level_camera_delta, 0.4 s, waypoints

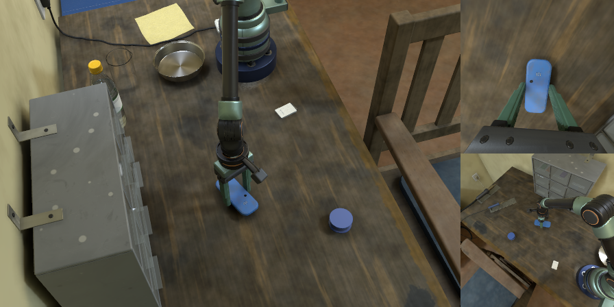R -54 1042 674, 0 100 -1, -79 -1 -61, 48. Camera 1067, -5 79 60, 100 7 0

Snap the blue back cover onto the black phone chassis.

R389500568501497500490
